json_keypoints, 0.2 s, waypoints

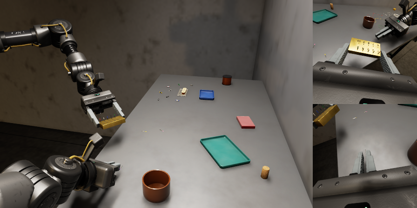R 462 -347 30, 68 54 -50, 62 -78 0, 8. L 508 -172 83, 13 -93 -34, -99 -13 0, 80. Camera 333 -880 472, 40 81 -42, 89 -45 -1
{"right": {"points": [380.3, -412.0, 90.7, 452.8, -336.5, 30.3, 470.3, -358.4, 30.4]}, "left": {"points": [493.2, -60.7, 124.5, 458.8, -179.1, 83.3, 557.7, -165.6, 83.0]}}

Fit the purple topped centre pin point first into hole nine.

{"right": {"points": [398.3, -401.9, 77.0, 468.5, -324.2, 16.7, 487.2, -346.4, 16.8]}, "left": {"points": [492.8, -60.7, 125.4, 463.3, -178.5, 84.5, 552.4, -166.4, 84.2]}}
